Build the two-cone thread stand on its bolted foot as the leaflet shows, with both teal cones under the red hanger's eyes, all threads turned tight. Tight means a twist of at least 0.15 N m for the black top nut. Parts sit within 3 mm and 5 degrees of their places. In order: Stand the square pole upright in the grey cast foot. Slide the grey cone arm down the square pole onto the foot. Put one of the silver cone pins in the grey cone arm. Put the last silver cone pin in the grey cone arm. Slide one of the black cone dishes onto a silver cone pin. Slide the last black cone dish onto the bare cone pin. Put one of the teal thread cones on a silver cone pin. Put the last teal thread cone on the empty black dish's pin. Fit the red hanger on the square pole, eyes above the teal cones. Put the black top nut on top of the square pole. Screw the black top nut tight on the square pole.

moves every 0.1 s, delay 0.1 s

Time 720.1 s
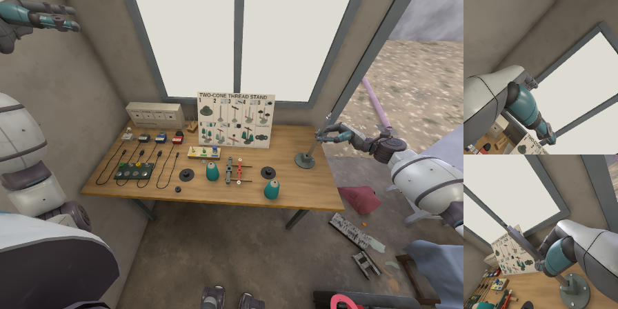C551 R602640389406534508509500600008t521543653i527571655m506571654e648600248 L390528387583514554554506416086t521514652i522371653m508445593e376626283

hold
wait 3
R500500500
hold
hold
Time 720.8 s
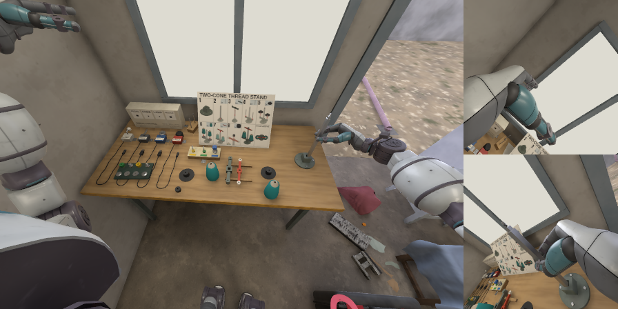C551 R602640389406534509510500600008t521543653i527571655m506571654e648600248 L390529387583514554554506416086t521514652i522371653m508445593e376626283

R500500499
hold
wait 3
R500501500
R500504500
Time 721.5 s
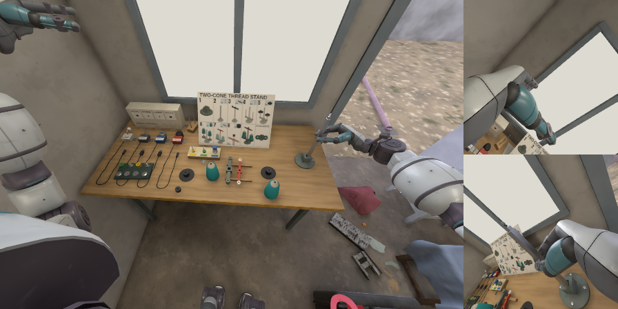C551 R603640389406534509510500600008t521543653i527571655m506571654e648600247 L390529387583514554554506416086t521514652i522371653m508445593e376626283

R500506500
R500506500
R500500500
hold
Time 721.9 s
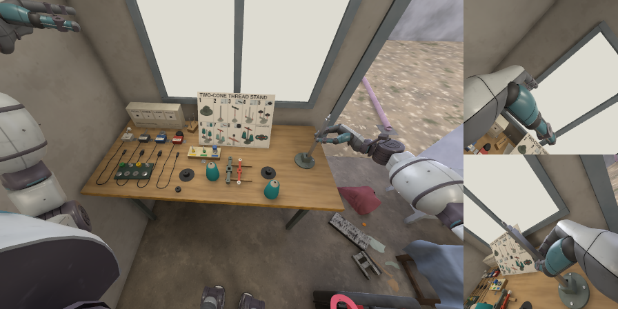C551 R603642389406534509510500600008t521543653i527571655m506571654e647601248 L390529388583514554554506416086t521514652i522371653m508445593e376626283

hold
hold
hold
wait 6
R500496500
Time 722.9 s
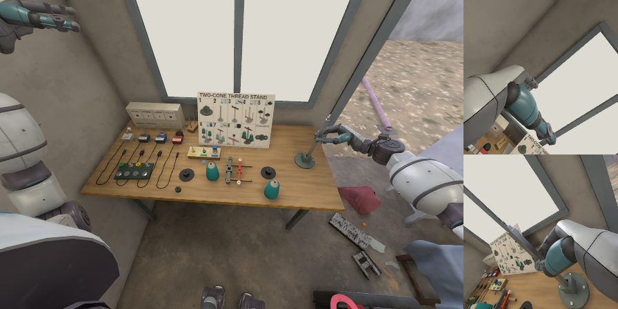C551 R602642389406534509510500600008t521543653i527571655m506571654e648601248 L390529387583514554554506416086t521514652i522371653m508445593e376626283

R501494500i502477490
R501494500
hold
hold
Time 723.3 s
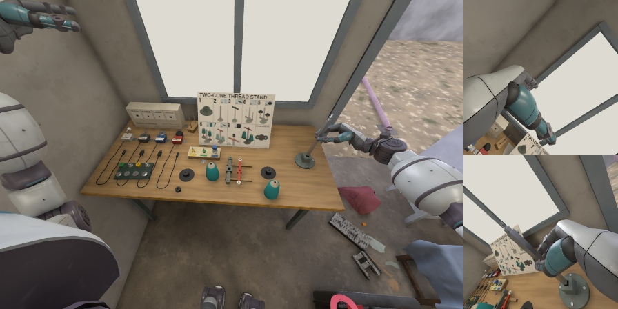C551 R603640389406534509510500600008t521543653i530570655m507572654e648600247 L390529387583514554554506416086t521514652i522371653m508445593e376626283

Ri499479491
hold
hold
hold
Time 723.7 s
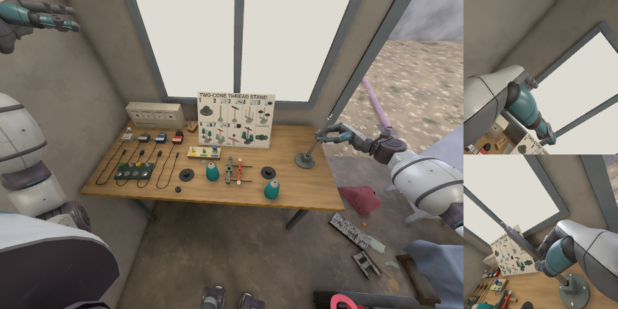C551 R603640389406534509510500600008t520543653i528570655m506571654e648600247 L390529387583514554554506416086t521514652i522371653m508445593e376626283

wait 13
Rt506529489i501478491m500491496
hold
hold
hold
hold
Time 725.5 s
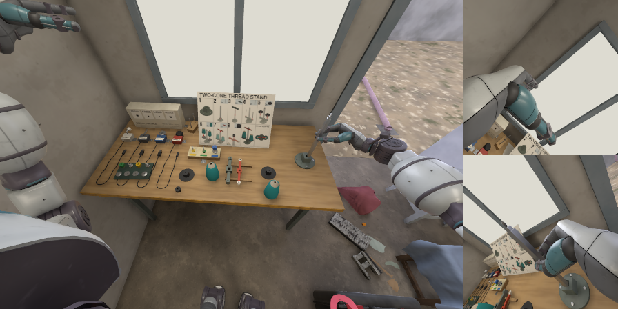C551 R603640389406534509510500600008t521543653i527571655m506571654e648600247 L390529387583514554554506416086t521514652i522371653m508445593e376626283

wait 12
Rt505529489i502477490m500492496
hold
hold
Ri499480491m500492496
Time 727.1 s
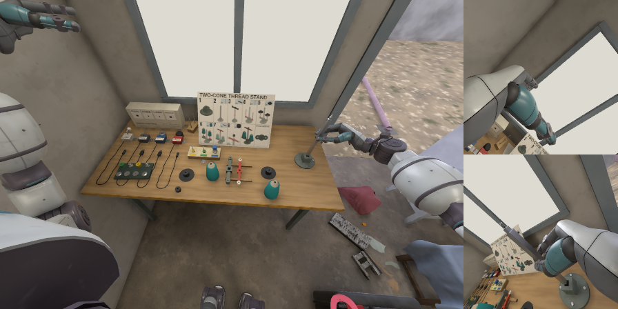C551 R603640389406534509510500600008t521542653i531570655m506572654e648600247 L390529387583514554554506416086t521514652i522371653m508445593e376626283

hold
hold
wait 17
R499499500500500499500
R499499501500500498500
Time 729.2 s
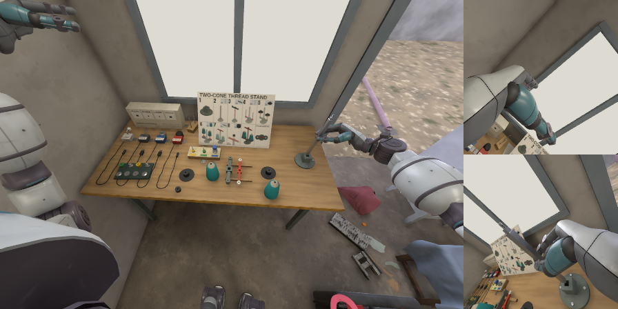C551 R603640389406534509510500600008t522542653i532570655m505572654e648600247 L390529387583514554554506416086t521514652i522371653m508445593e376626283

R499499501500500498500
R500500500
hold
hold
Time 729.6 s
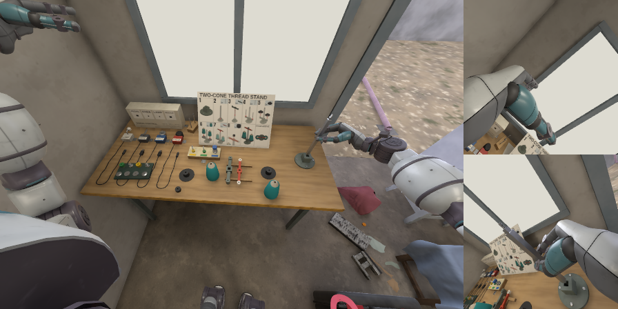C551 R602640389407536509510500600008t522542653i532570655m505572654e649599248 L390529387583514554554505416086t521514652i522371653m508445593e376626283

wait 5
R500501500
R500503500
R500505500
R500505500
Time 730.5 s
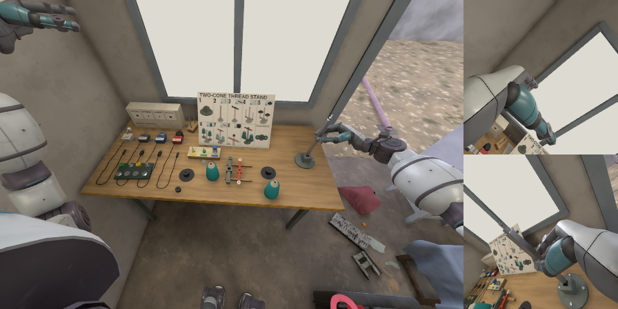C551 R603641389407536509510500600008t522542653i532570655m505572654e648600248 L390529387583514554554506416086t521514652i522371653m508445593e376626283

R500505500
R500505500
R500507499
R500499499
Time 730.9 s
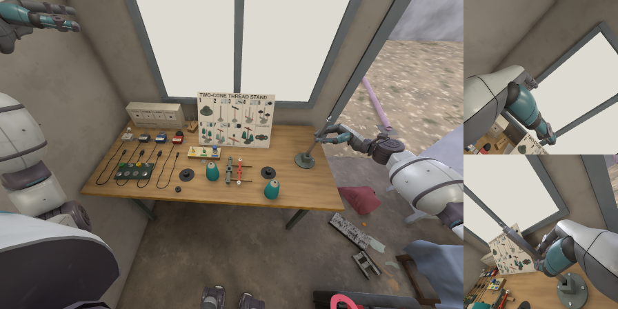C551 R603642389407536509510499600008t523542653i532570655m505572654e648601248 L390529388583514554554506416086t521514652i522371653m508445593e376626283

hold
hold
hold
hold
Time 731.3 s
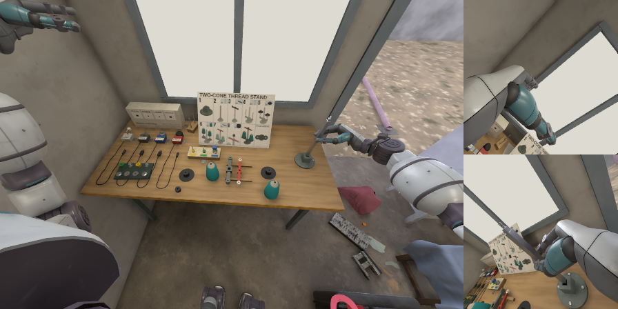C551 R602642389407536509510500600008t522542653i532570655m505572654e648601248 L390529387583514554554505416086t521514652i522371653m508445593e376626283

hold
hold
Rm501490496
hold
hold
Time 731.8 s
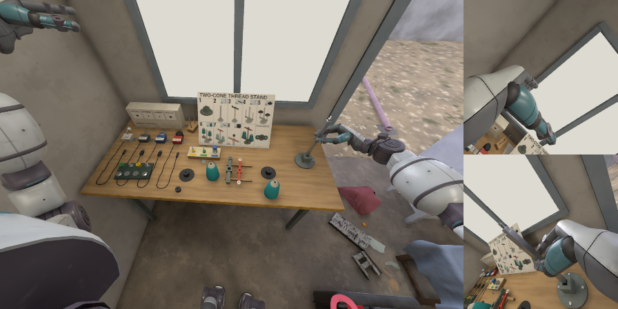C551 R602642389407536509510500600008t522542653i532570655m505572654e648601248 L390529387583514554554506416086t521514652i522371653m508445593e376626283

R500495500
R500491500
R500492500
hold
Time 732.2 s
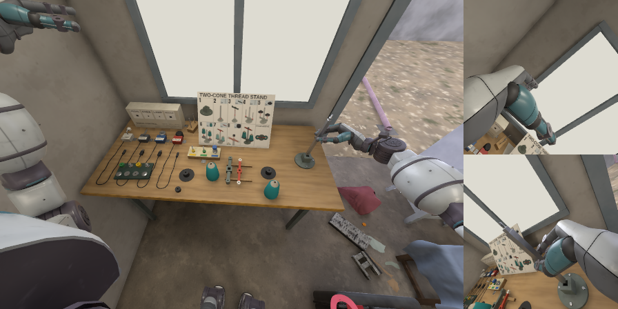C551 R603640389407536509510500600008t522542653i532570655m505572654e648600247 L390529387583514554554506416086t521514652i522371653m508445593e376626283

hold
hold
hold
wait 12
Ri497480491m502490494
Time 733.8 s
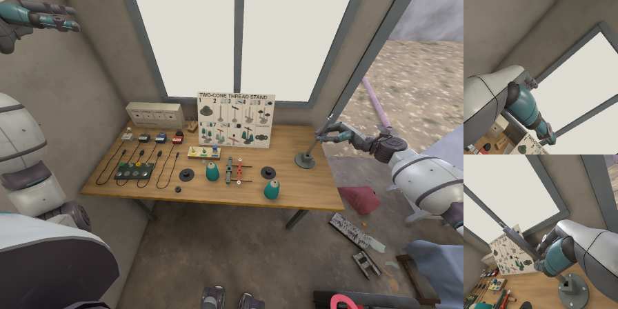C551 R602640389407536509510500600008t522542653i532570655m505572654e648600247 L390529387583514554554506416086t521514652i522371653m508445593e376626283

hold
hold
Rm500492496
hold
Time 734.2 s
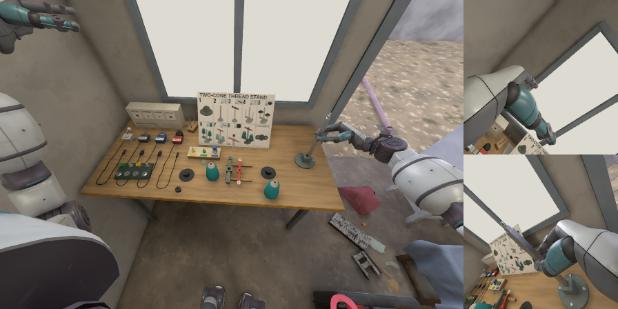C551 R602640389407536509510500600008t522542653i528570655m506571653e648600247 L390529387583514554554506416086t521514652i522371653m508445593e376626283

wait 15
Rt503530488i501479491m501493497
hold
hold
hold
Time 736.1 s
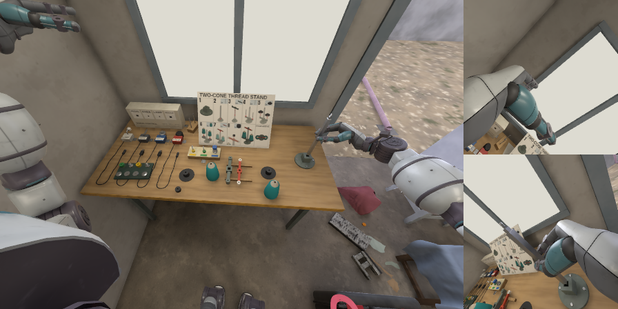C551 R602640389407536509510500600008t521543653i531570655m506572654e648600247 L390529387583514554554506416086t521514652i522371653m508445593e376626283

hold
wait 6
Rt505530488m500490496
hold
hold
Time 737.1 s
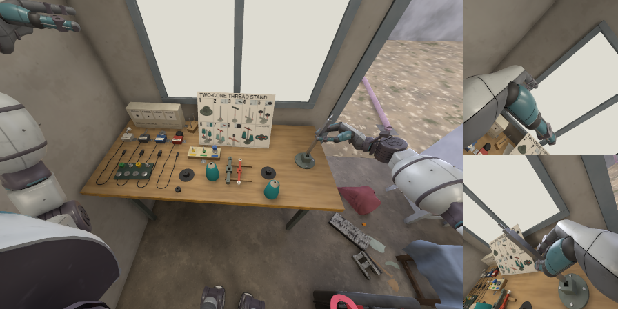C551 R602640389407536509510500600008t522543653i532570655m506572654e648600247 L390529387583514554554506416086t521514652i522371653m508445593e376626283

hold
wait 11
R500500500499499499500
R500501500498497498500
R500501501498497498500
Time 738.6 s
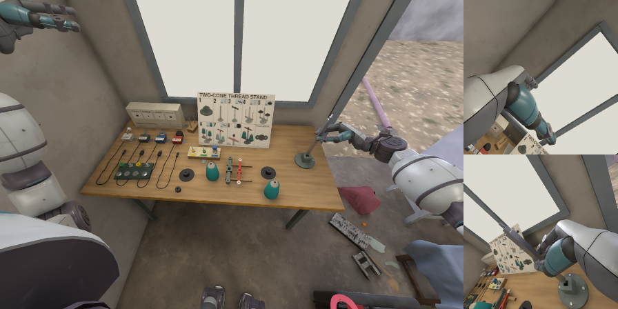C551 R602640389407537508509501600008t522542653i532570655m506572654e648599248 L390529387583514554554506416086t521514652i522371653m508445593e376626283

R500501501499498498500
R500501500499499498500t506530488i497479491m500491496
hold
hold
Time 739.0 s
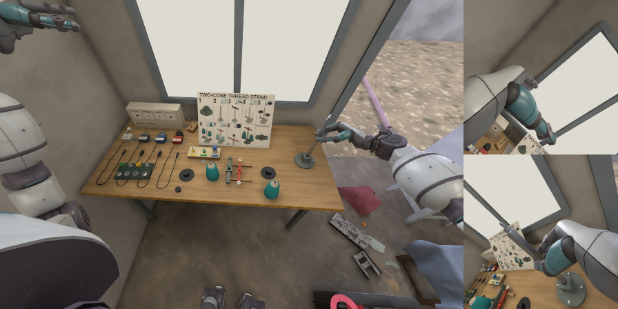C551 R602640389408540505506502600008t522543653i529570655m506571654e649598250 L390529387583514554554505416086t521514652i522371653m508445593e376626283

hold
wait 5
R500500500
R500503500
R500505500
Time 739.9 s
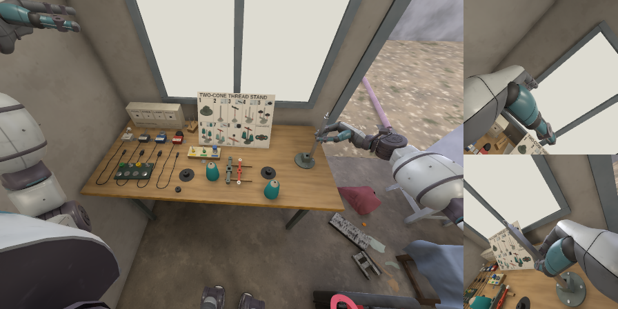C551 R602640389408540505506502600008t522543653i527571655m506570653e649598250 L390529387583514554554506416086t521514652i522371653m508445593e376626283

R500506500
R500505500t504530488m500494497
R500499500
R500499499
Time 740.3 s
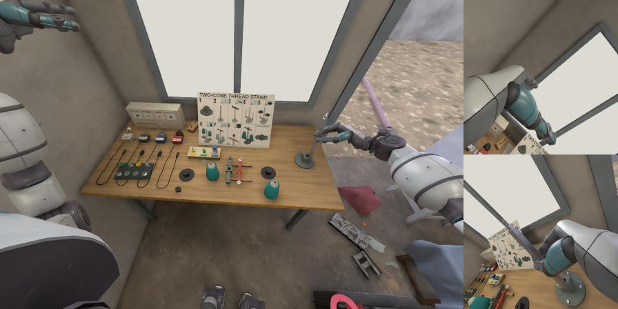C551 R603642389408540505506502600008t523543653i527571655m506570653e648599250 L390529388583514554554506416086t521514652i522371653m508445593e376626283

hold
hold
hold
hold
hold
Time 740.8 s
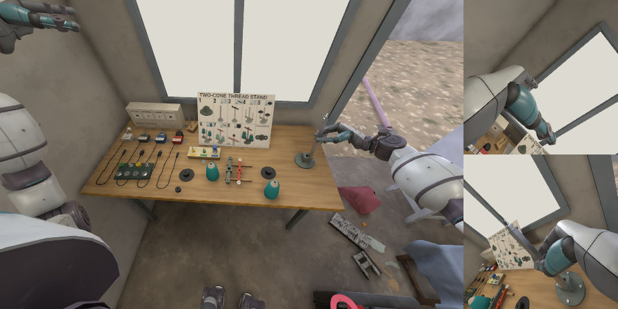C551 R602642389408540505506502600008t522543653i527571655m505570653e648598250 L390529387583514554554505416086t521514652i522371653m508445593e376626283

hold
Rt503530488m501494498
hold
hold
R500498500
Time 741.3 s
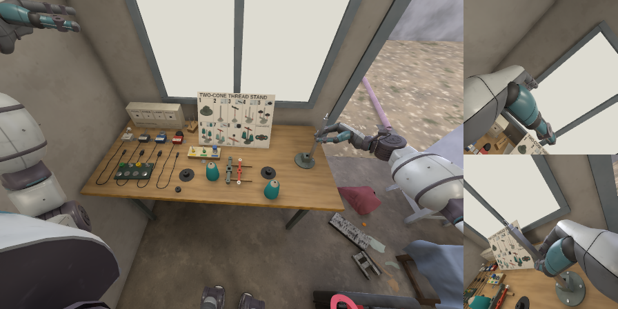C551 R602642389408540504506502600008t522543653i527571655m506571654e648598250 L390529387583514554554506416086t521514652i522371653m508445593e376626283

R500494500
R500493500
R500496500
hold
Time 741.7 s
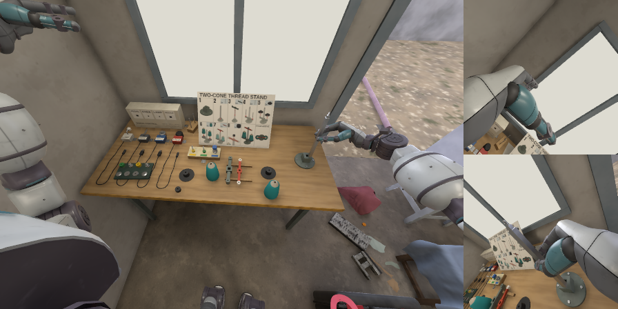C551 R602640389408540505506502600008t522543653i527571655m506571654e649598249 L390528387583514554554506416086t521514652i522371653m508445593e376626283

hold
Rt502530488m500493497
hold
hold
hold
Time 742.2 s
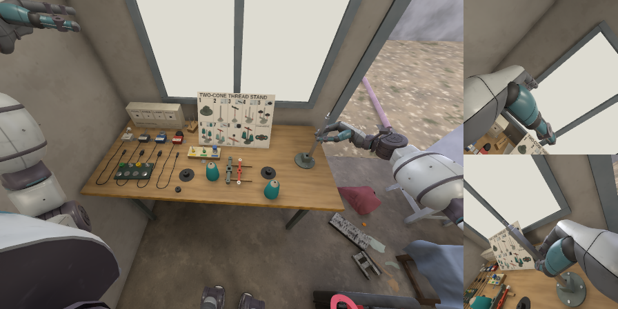C551 R602640389408540505506502600008t521543653i527571655m506571654e649598249 L390529387583514554554506416086t521514652i522371653m508445593e376626283

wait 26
Rt502529489i502477491
hold
hold
hold
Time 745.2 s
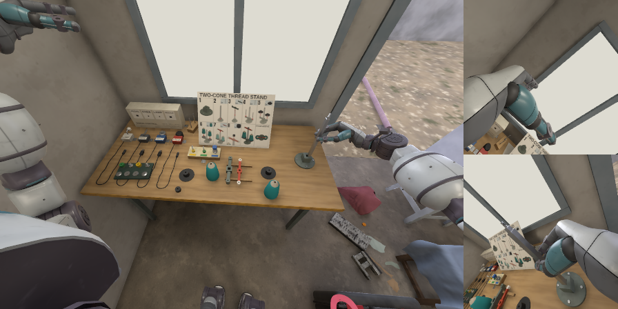C551 R602640389408540505506502600008t520543653i529570655m506572654e649598250 L390529387583514554554506416086t521514652i522371653m508445593e376626283

Rt503530488i500480491
hold
hold
hold
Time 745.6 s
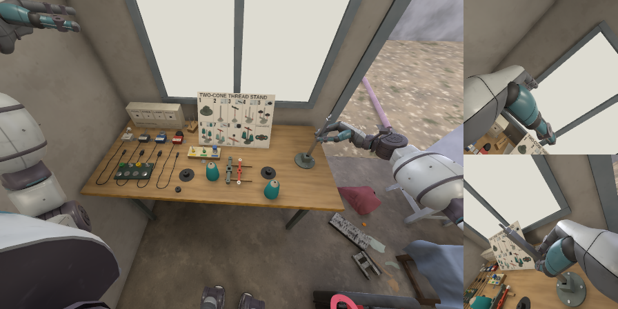C551 R602640389408540505506502600008t520542653i529570655m506572654e649598250 L390529387583514554554506416086t521514652i522371653m508445593e376626283

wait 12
Rt504530488m500491496
hold
hold
hold
hold
hold
hold
hold
hold
hold
hold
hold
Rt505530488
hold
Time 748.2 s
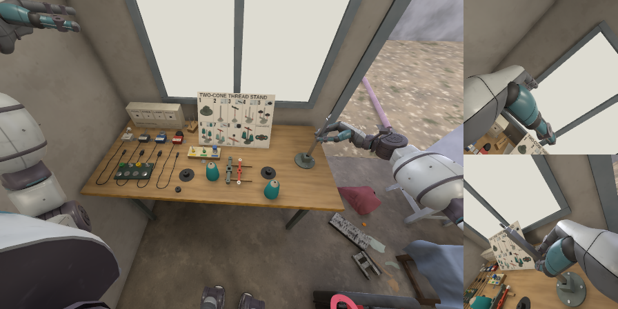C551 R602640389408540505506502600008t520543653i529570655m505572654e649598250 L390529387583514554554506416086t521514652i522371653m508445593e376626283

hold
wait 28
Rt506530488
hold
hold
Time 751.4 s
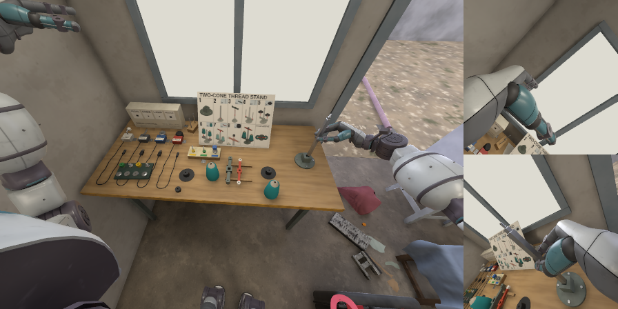C551 R602640389408540505506502600008t521543653i529570655m505572654e649598250 L390529387583514554554506416086t521514652i522371653m508445593e376626283

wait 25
Rt504529488m501490495
hold
hold
hold
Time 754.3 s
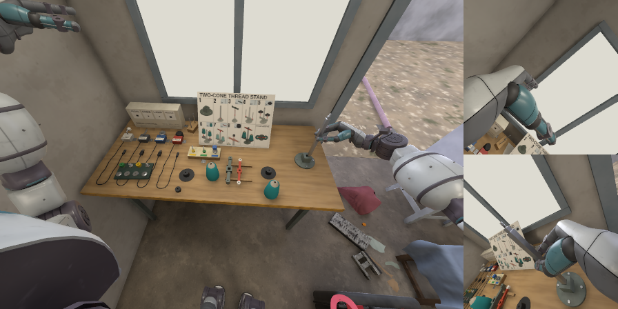C551 R602640389408540505506502600008t521543653i529570655m505572654e649598250 L390529387583514554554506416086t521514652i522371653m508445593e376626283

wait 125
Rt503529489i500479491
hold
hold
hold
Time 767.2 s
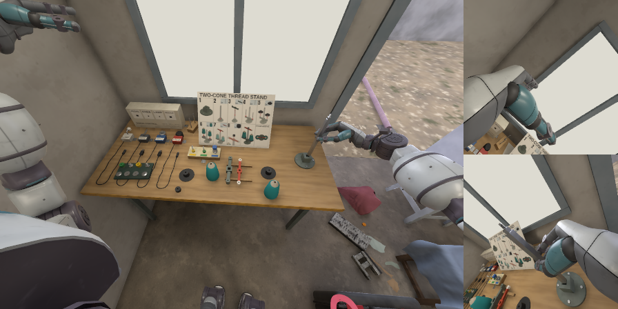C551 R602640389408540505506502600008t521542653i532570655m505572654e649598250 L390529387583514554554506416086t521514652i522371653m508445593e376626283

hold
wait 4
Rt505529489i496479491
hold
hold
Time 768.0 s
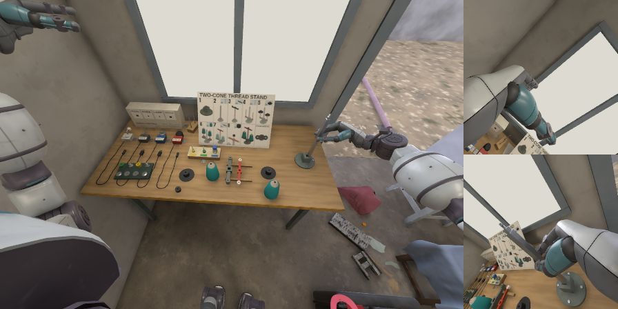C551 R602640389408540505506502600008t521542653i529570655m505571654e649598250 L390529387583514554554506416086t521514652i522371653m508445593e376626283

hold
hold
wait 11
Rt505529489m501493497
hold
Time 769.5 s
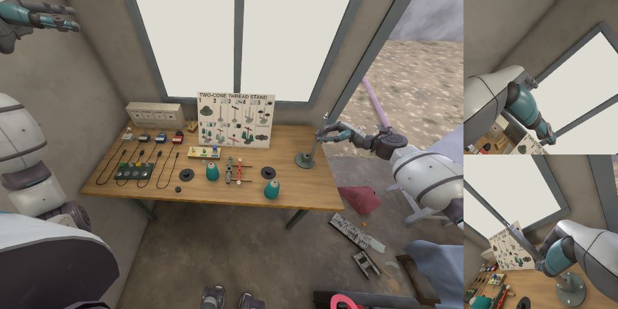C551 R602640389408540505506502600008t520542653i526571655m505570653e649598250 L390529387583514554554506416086t521514652i522371653m508445593e376626283

hold
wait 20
Rt505529489i503477490m501494498
hold
hold
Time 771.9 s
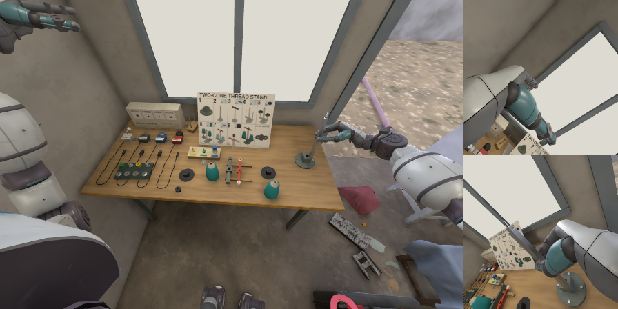C551 R602640389408540505506502600008t520542653i527571655m506571654e649598249 L390529387583514554554506416086t521514652i522371653m508445593e376626283

Ri501478490m500492496
hold
hold
hold
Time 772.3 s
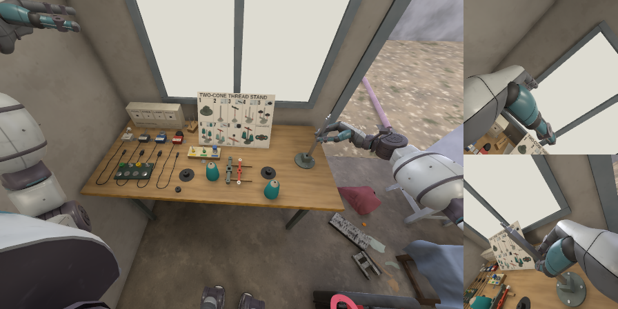C551 R602640389408540505506502600008t520542653i530570655m506571654e649598250 L390529387583514554554506416086t521514652i522371653m508445593e376626283

hold
hold
hold
Ri499480491
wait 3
